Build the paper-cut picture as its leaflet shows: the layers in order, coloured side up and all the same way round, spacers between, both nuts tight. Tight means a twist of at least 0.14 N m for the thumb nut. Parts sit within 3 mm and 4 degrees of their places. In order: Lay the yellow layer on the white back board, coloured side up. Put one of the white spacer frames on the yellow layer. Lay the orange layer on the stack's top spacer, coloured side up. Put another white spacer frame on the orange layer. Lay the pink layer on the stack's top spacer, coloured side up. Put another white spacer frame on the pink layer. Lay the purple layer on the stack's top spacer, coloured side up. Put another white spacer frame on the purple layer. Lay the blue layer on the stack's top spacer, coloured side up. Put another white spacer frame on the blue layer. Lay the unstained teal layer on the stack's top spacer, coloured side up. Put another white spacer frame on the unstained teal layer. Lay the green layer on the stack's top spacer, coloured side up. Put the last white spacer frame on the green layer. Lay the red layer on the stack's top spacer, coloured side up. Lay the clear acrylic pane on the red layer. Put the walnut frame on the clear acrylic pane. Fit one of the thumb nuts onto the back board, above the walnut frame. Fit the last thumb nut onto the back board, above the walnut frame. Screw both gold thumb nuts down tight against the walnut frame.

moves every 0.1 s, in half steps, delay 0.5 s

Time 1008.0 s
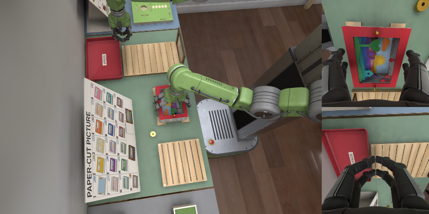C570 R467701413500600500599500512000t519495645i518505645m482505645r482495645e543621407 L525721335499600498401498487126t518579644i518421644m482421644r482579644e600659313

L502494498t500501499i500499499m500499499
L504486497i500498499r500501499
L508476498503500504500t500503498i500496498m500496498r500504498
L512466498502500510500t500503498
L520460496500500520500
L527460494498502531500m500499499r500501499
L531460494496500533500
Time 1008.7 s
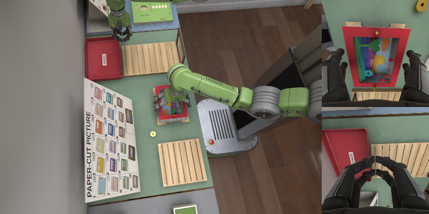C570 R467701413500600500599500512000t519495645i518506645m482506645r482495645e543621407 L525719335498600498401498487126t518580643i518420643m482420643r482579644e600659313

L530462496495500534500
R504492497 L528466496495500536500
R504488497 L526470499495500538500
R505478497 L525476503495500538500
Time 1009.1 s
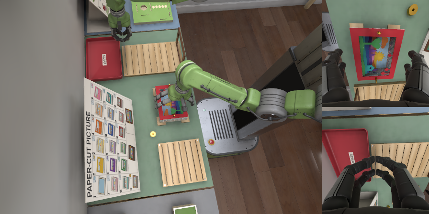C570 R467701413500600500599500512000t519495645i518506645m482506645r482495645e543621407 L529712334484599498402484487126t518583641i518417642m482417642r482583642e611661310

R509468494500498500500 L524482505495500536500
R524462485 L522484508495500536500
R540458476 L522484508495500538500
R556458464 L524484509496500540500
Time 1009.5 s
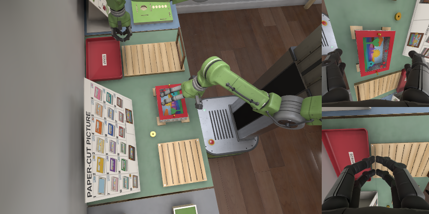C570 R467700413500600500599500513000t519495645i518506645m482506645r482495645e543621407 L534704334459591495410459488126t518583641i518417642m482417641r482583641e627664305

R565458456 L524484509496500540500
R572460453e559518480 L522486508497500537500e515500473
R576460450 L518486509497500535500e513500463
R574464451 L513488514495502536500
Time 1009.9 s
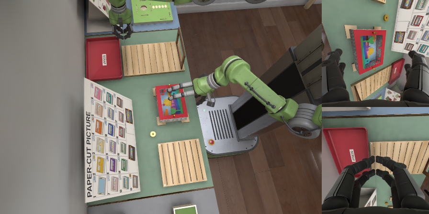C570 R471693410499600501599501513000t519495645i518506645m482506645r482495645e549626405 L537700335437577491424436490126t518583641i518417642m482417641r482583641e639665297

R571470449 L508492521495502538500
R574478444 L500494529495500538500
R578482440 L493498534495500536500
R577488438 L490500541495500536500
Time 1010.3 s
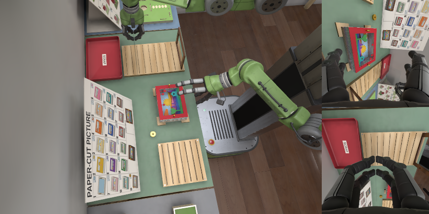C570 R485684401498600501599502513000t519495645i518506645m482506645r482495645e563632401 L541696337418556489444417492126t518583641i518417642m482417641r482583641e645665288

R575492438 L488500543495500538500
R578494440 L487500539495500536500
R580494441 L489498535496500531500
R574496451 L495498525498502523500
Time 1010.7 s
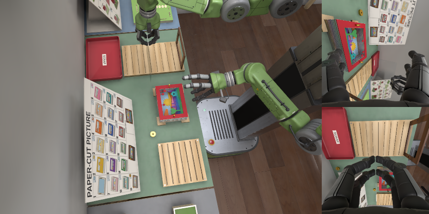C570 R501678389498600501599502513000t519495645i518506645m482506645r482495645e576634396 L541694343406532488468405496126t518583641i518417642m482417641r482583641e641667287

R564498461 L497500517499502515500
R548500474 L499500506
R530502486
R515500493
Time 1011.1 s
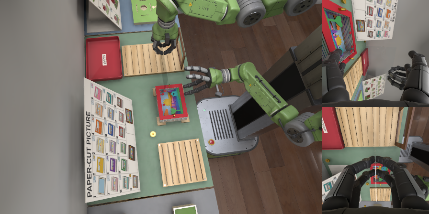C570 R517677377498600501599501513000t519495645i518506645m482506645r482495645e590636394 L538693352401506487494400499126t518583641i518417642m482417641r482583641e635669295

R505500497
hold
hold
hold
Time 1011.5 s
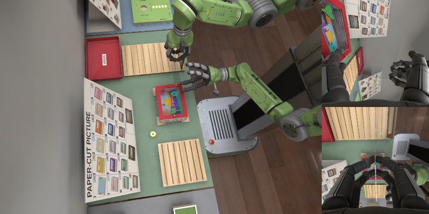C570 R527677371499600501599501513000t519495645i518506645m482506645r482495645e597637394 L537693354401500487500400500126t518583641i518417642m482417641r482583641e634670297

hold
hold
L502498502
R500500500
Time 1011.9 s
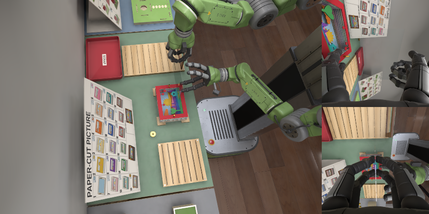C570 R528677370500600501599500513000t519495645i518506645m482506645r482495645e597637394 L537693354401500487500400500126t518583641i518417642m482417641r482583641e634670297

hold
R502498502
L504498499
L500498498
L491498498500498502500
Ri500460468m500461469r500538471 L481498498
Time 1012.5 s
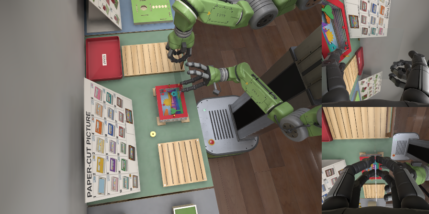C570 R527677370500600501599500513000t519495645i518506645m482506645r482495645e597637393 L537693354401500487500400500126t518583641i518417642m482417641r482583641e634670297

L473498499502498502500
L473498497502500502500
L479498496
L487498498
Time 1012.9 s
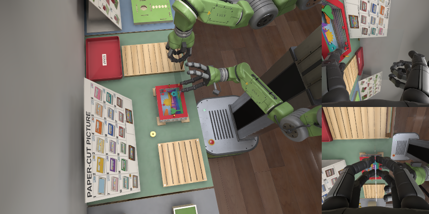C570 R527677371500600501599500513000t519495645i518506645m482506645r482495645e597637394 L537693354401500487500400500126t518583641i518417642m482417641r482583641e634670297

hold
hold
Lt500497502i500505503m500503502r500496502
Lt500491505i500510505m500509505r500491505
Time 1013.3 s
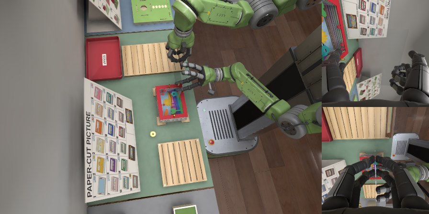C570 R527677371500600501599500513000t519495645i518506645m482506645r482495645e597637394 L530693353401499486501400499126t518583641i518417642m482417641r482583641e633670300

Lt500488505i500514504m500512505r500487505
Lt500490503i500513502m500512503r500488503
Lt500494501i500507501m500510501r500490501
Lt500504498i500503501m500503501r500497501
Lt500501500i500514504m500512504r500487504
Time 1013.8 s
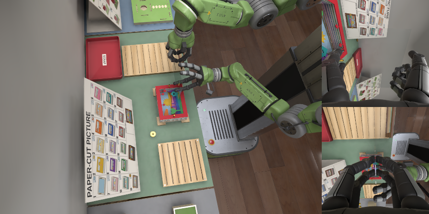C570 R527677371500600501599500513000t519495645i518506645m482506645r482495645e597637394 L530693353401499486501400499126t518581642i518419643m482418642r482581642e632670301

Lt500492503i500526506m500524506r500476506
Lt500486504i500532505m500532506r500468506
L502498500m500530505r500467506
Li500529504m500528505r500466506
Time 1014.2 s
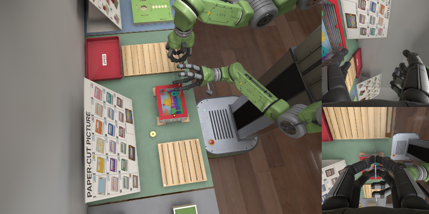C570 R527677371500600500599500513000t519495645i518506645m482506645r482495645e597637394 L529693353401499486501400499126t518572646i518429645m482429645r482571645e632670301

Lt500487504r500467506
hold
Rt499523486i500468478m500468479r500530481
Rt500508496i500488494m500488494r500511495
R502500500500500500500t500499500i500500501m500500501r500500501
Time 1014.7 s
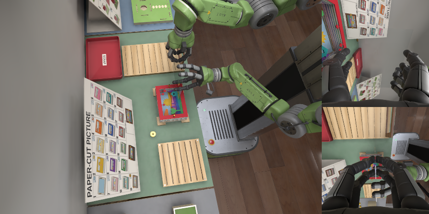C570 R527677371500600500599500513000t519495645i518506645m482506645r482495645e597637394 L530693353401499486501400499125t518573646i518432647m482431647r482572646e632670301

Rt500499500i500501500m500501500r500499500
Rt500499500i500501500m500501500r500499500
Rt500498499i500501499m500501499r500499499
Rt500494500i500505500m500505500r500495500
Rt500486500i500513500m500513500r500487500
Rt500487501i500514500m500514500r500485500
Rm500510501r500489501
Rr500495501
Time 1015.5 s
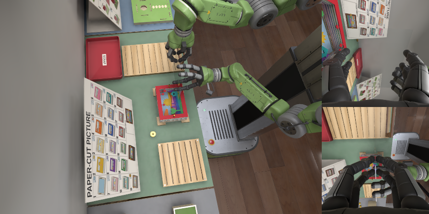C570 R527677371500600500599500513000t519492646i518508646m482508646r482492646e597637394 L530693353401499486501400499125t518573646i518432647m482431647r482571646e632670301

hold
hold
Ri500500501
hold
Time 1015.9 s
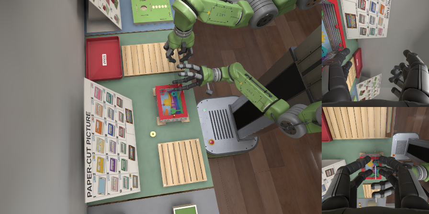C570 R527677371500600500599500513025t519479646i518520646m482520646r482480646e597637394 L529693353401499486501400499125t518573646i518432647m482432647r482572646e632670301

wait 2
R502498508
R500498518
R497498535 L501498496499500496500
R496498552t500502500i500496500m500497500r500503500 L502498491500500490500
R499502566t500505500i500494500m500495500r500506500 L501498485502500479500
R502508573r500505500 L500498480504500471500
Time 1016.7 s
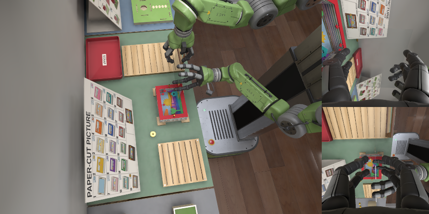C570 R527677371500600500599500513030t519477646i518523647m482523647r482477647e597637394 L530693353401499486501400499125t518573646i518432647m482432647r482572646e632670301

R511518577t500503499i500494498m500494498r500506498e514520518 L502498477505500466500
R518528578t500509497i500485495m500485495r500515495e522524518 L501498475505500462500e508494490
R523534575t500501500i500501500m500500501r500500501 L499498474505500462500e513494491
R523534573i500504501m500504501r500496501 L499496474505500462500e510492498
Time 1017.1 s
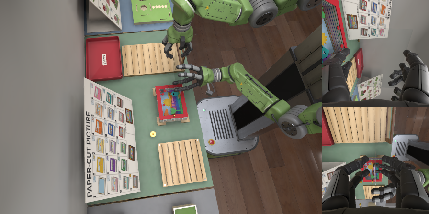C570 R526677378500600500599500513029t519478646i518523647m482522647r482477647e598637396 L529693352401502487498400499125t518573646i518432647m482432647r482572646e633670299

R523536575m500507502r500493502 L501498473505500462500e505492505
R524538577i500503501 L499498476505500462500
R523536575 L497502476503500463500
R522530567 L496502480503500463500
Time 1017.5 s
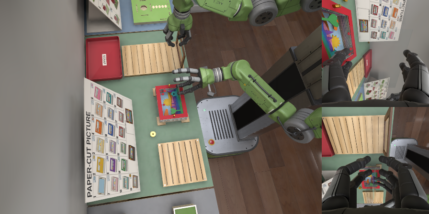C570 R528681396500600500599500513009t519486645i518511644m482511644r482489644e603641400 L529694347406530487470405495125t518573646i518432647m482432647r482572646e637668295

R518522547 L495508487505500462500
R511514526502502500500 L494512491507500462500
R504504511 L495516493504500460500
L493516493504500460500
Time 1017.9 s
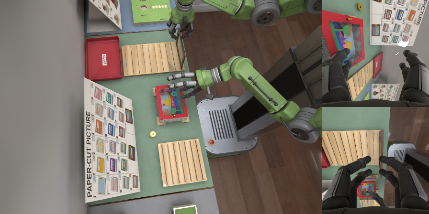C570 R532688411500600499599500513018t519483646i518517646m482517646r482483646e607644402 L529694342416553489448415492125t518573646i518433647m482432647r482572646e638667296

R502498500 L493516493505500462500i500528504m500527504r500466505
L493518493505500462500
L493518493505500462500
L491518494505500462500
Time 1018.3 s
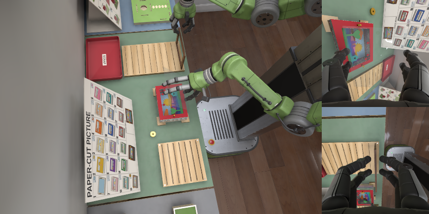C570 R536694421500600500599500513018t519483646i518517647m482517646r482483646e609646403 L528697339433574491427433490125t518573646i518433647m482432647r482572646e632666302

L493520493505500462500
L493522495505500464500
L495526497504500469500
L497528496503500473500
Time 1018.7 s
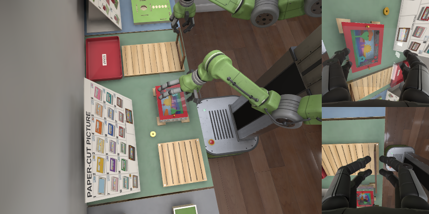C570 R536694422500600500599500513018t519483646i518517647m482517646r482483646e609646403 L527702338460592495409460488125t518573646i518433647m482432647r482572646e617663309

L500522498502498481500
L502512498502498489500
L504504497501500496500
hold
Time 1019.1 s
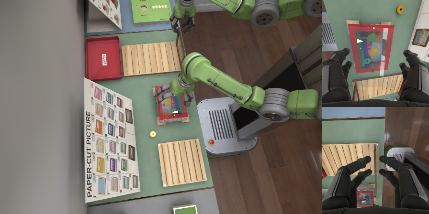C570 R536694422500600500599500513018t519483646i518517647m482517646r482483646e609646403 L526707337484599498402484488125t518573646i518433647m482432647r482572646e607660312

L502498500500500500500
hold
hold
hold
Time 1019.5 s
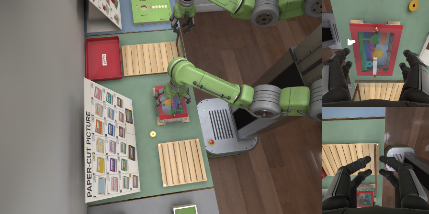C570 R536694422500600500599500513018t519483646i518517647m482517646r482483646e609646403 L525712337499600500401499487125t518573646i518433647m482432647r482572646e599657313

Lm500526504r500465505
R502502500 L502500498
R502508500 L503502495
R502518498 L503506493498498500500
R502526498500498500500 L504510491498498498500
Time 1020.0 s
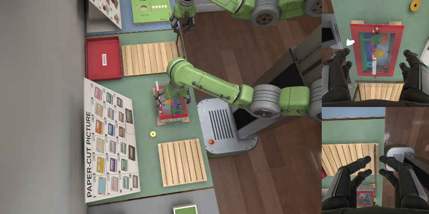C570 R536694422500600500599500513018t519483646i518517647m482517646r482483646e609646403 L525712337500600500401500487125t518573646i518433647m482432647r482572646e599657313

R502524500 L503512493500498498500
R502518500 L503514495
R502512500t500504500i500495500m500496500r500504500 L504518497
L502524498
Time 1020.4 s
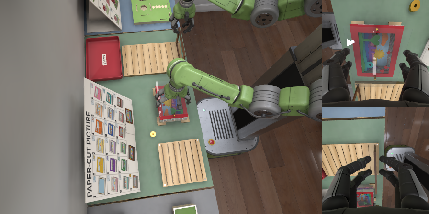C570 R536695422500600500599500512018t519483646i518517647m482517646r482483646e609646403 L526712336500600500401500487125t518573646i518433647m482432647r482572646e599657313

Rt500504500i500495500m500496500r500504500 L502522500
Rt500504500i500495500m500496500r500504500 L502516498r500465505
Rt500504500i500495500m500496500r500504500 L504512497t500496502i500512503m500511503r500484504
Rt500504500i500495500m500495500r500504500 Lt500501499i500499500m500499500r500501500
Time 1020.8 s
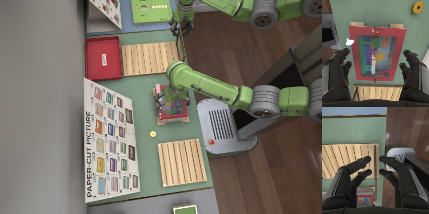C570 R535701422500600500599500513017t519484646i518517647m482517646r482483646e610649403 L526716335501600499401501486125t518573646i518433647m482432647r482572646e599658313

Rt500504500i500495500m500495500r500505500 Lt500502499i500499500m500499500r500501500
Rt500499500i500500499m500495500r500502500 L502504500t500502500i500499500m500499500r500501500
Rt500511495i500482491m500484492r500516492 Lt500502501i500499501m500499501r500501501
Rt500523487i500467479m500469480r500532480 Lt500502500i500499501m500499501r500501501
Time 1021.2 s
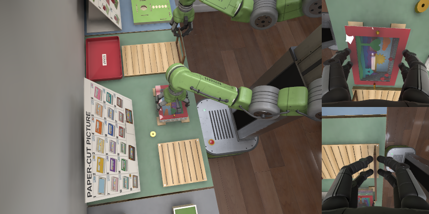C570 R536701422500600500599500513005t519489646i518510647m482511646r482489646e610649403 L526719335501600499401501485121t518571647i518434648m482433648r482569647e599658313

Rt500531479i500457467m500459467r500542467 Lt500506497i500492498m500493498r500505498
Ri500459468m500460469r500541468 Lt500505496i500490496m500491496r500506497
Rr500541469 Lt500502498i500493496m500493496r500505497
R502498498t500529481r500540470 Lt500499500i500497498m500497498r500502499
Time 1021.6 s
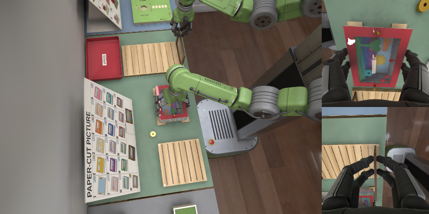C570 R535701422500600500599500513004t519490647i518509647m482509647r482490647e609649403 L526720335501600499401501485126t518575646i518431647m482430647r482573646e599659313

hold
Lr500499500
hold
hold
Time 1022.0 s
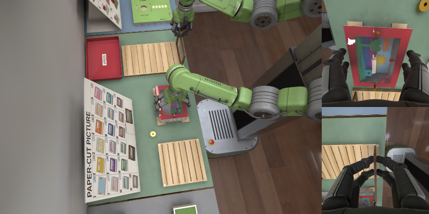C570 R536701422500600500599500513000t519492645i518507646m482507646r482492645e610649403 L526720335501600499401501486126t518580643i518422644m482422644r482579644e599659313

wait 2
L502494498t500501500i500499500m500499500r500501500
L504486497500500502500t500503498i500497498m500497498r500504498
L508476498500502508500t500504498i500496498m500496498
L512468498500502512500i500497498m500497498
L520462496498502523500t500501499
L527460494496502531500
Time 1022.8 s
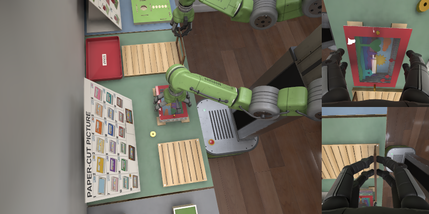C570 R536701422500600500599500513000t519492645i518507646m482507646r482492645e610649403 L526720335501600499401501486126t518579644i518421644m482421644r482579644e599659313

L529462494495500534500
L527464494495500534500
L528468498495500536500
L527472501495500538500
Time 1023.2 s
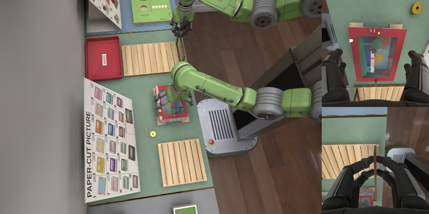C570 R535701422500600500599500513000t519492645i518507646m482507646r482492645e610649403 L527713335490600499401490487126t518583642i518417642m482417642r482583642e606660311

L525478503495500536500
L522482506497500535500
R502494500 L522484508497500537500
R502490500 L524484507495500538500
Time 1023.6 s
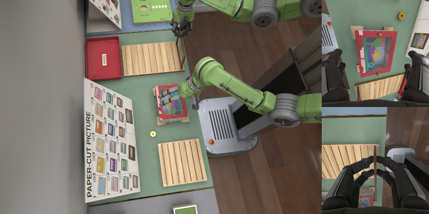C570 R536701422500600500599500513000t519492645i518507646m482507646r482492645e609649403 L533705334465594495407465488126t518583641i518417641m482417641r482583642e623664306

R502480498 L524484507495500538500
R498468492 L522484508495500538500
R494462479498502502500 L520486508495500538500
R489462464 L518486511495500536500
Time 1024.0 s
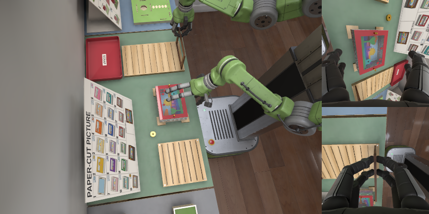C570 R536701422500600500599500513000t519492645i518507646m482507646r482492645e609649403 L536701335445583493418444489126t518583641i518417641m482417641r482583642e633665301

R481462447 L515490513495500536500
R474462434 L508492521495502538500
R470460422 L500496529495502538500
R475464415 L493498534497500535500
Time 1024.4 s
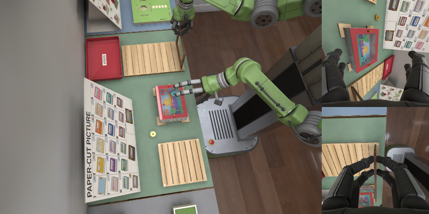C570 R535696421500600500599500513000t519492645i518507646m482507646r482492645e609647403 L540697337424564489436423491126t518583641i518417641m482417641r482583642e643665292

R483468414 L487500539497500535500
R493474414 L486500542495500538500
R501478412 L489500539495500536500
R505482411 L491498535496500531500
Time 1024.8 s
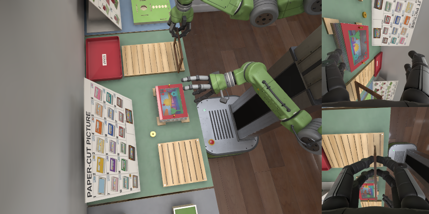C570 R530687406499600500599501512000t519492645i518507646m482507646r482492645e604643402 L541694341408538488462408495126t518583641i518417641m482417641r482583642e643666286

R505480415 L493498526496502523500
R503480424 L497500515499502515500
R502484447 L501500506499500506500
R502490469
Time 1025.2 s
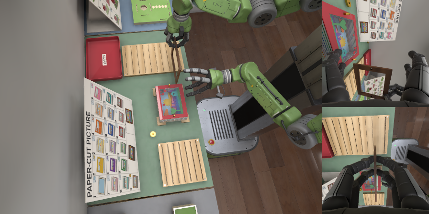C570 R527681388499600500599501512000t519492645i518507646m482507646r482492645e600641398 L538694350402512487488401498126t518583641i518417641m482417641r482583642e637669293

R502494489 L502498500
hold
R502498502
hold
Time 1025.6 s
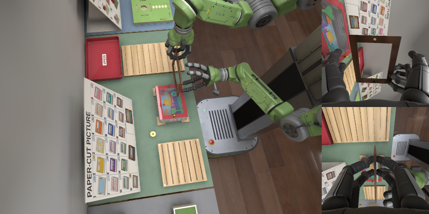C570 R527678372499600500599501512000t519492645i518507646m482507646r482492645e597639394 L537693354401500487500400500126t518583641i518417641m482417641r482583642e634670297

L500498500
L494498499500502502500
Rt499529481i500459470m500460469 L485498497498502502500t500497502i500503502m500503502r500496502
L475498497498502502500i500504502m500505502r500495502
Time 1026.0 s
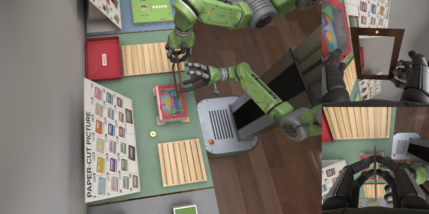C570 R527677371499600500599501512000t519492645i518507646m482507646r482492645e597639394 L537693354401500487500400500126t518583641i518417641m482417641r482583642e634670297

L471496498498502502500t500492504i500513505m500513505r500487505
L475498497498502502500t501500500i500502501m500502501r500499500
L481498498t500495502i500510504m500509504r500492504
L491498498t500502500i500496499m500496499r500505499
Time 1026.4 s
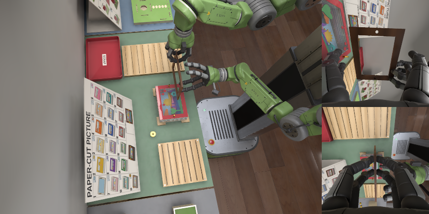C570 R527677371499600500599501512000t519492645i518507646m482507646r482492645e597639394 L535693354401499488501400500126t518582642i518417642m482417642r482582642e634670298

Lt500501500m500496499
hold
Lt500495502i500507502m500507502r500497502
Lt500492502i500512502m500513502r500490502
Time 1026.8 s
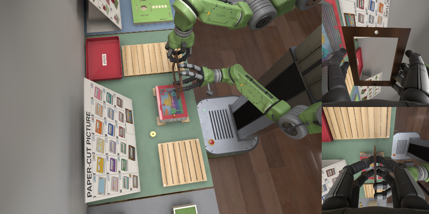C570 R527677371499600500599501512000t518492645i518507646m482507646r482492645e597639394 L529693353401498489502400501126t519578644i518425645m482425645r482575645e633670300

Li500510502r500487502
Lt500495501i500501501m500500501r500498501
Lt500496502i500511504m500511504r500491504
Lt500489505i500525506m500524506r500479507
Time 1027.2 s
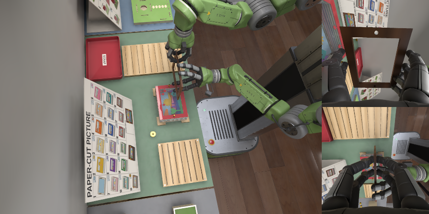C570 R527677371499600500599501512000t518492645i518507646m482507646r482492645e597639394 L529693353401498489502400501126t519578645i518423645m482423645r482578645e633670300

Lt500483505i500534505m500534505r500469506
Lt500482505i500531504m500531504
Li500530504
hold
